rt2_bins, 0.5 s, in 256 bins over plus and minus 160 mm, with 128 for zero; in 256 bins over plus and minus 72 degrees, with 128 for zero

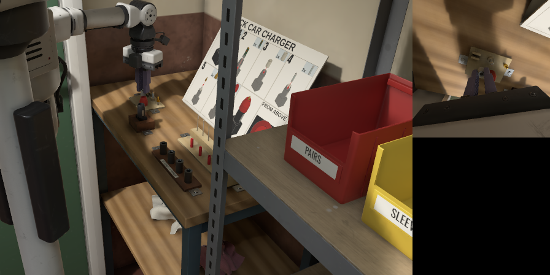R 849 200 895, -2 0 -100, -4 -100 0, 13. Base. Camera -182 -533 1447, 78 39 -49, 47 -88 5

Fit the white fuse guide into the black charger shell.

0 97 108 180 128 128 128 233 128 128 128
